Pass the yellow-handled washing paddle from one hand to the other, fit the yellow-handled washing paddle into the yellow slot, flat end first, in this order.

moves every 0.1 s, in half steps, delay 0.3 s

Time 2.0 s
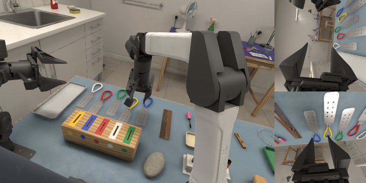C535 R509604380507593537403497525045 L446577377579513560490599491075

hold
hold
R504512499
R501536515502510500500
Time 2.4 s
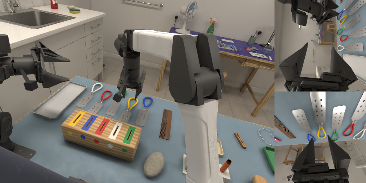C535 R503604384510593536404499528045 L449575377583511555486599501075

R499564531507516504500
R498586543511520507500
R497600547511520507500
R500600541509518506500
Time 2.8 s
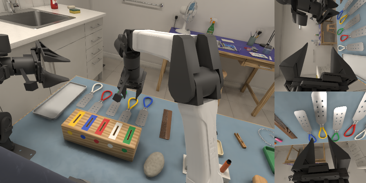C535 R504604384511593535404500529045 L449575377583511555486599502075

R502588535
R500572525
R500558516506506501500
R501548513
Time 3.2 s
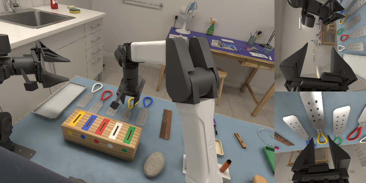C535 R503616387511593536407497536045 L449575377583511555486599502075

R504542509502504499500
R506536508
hold
hold
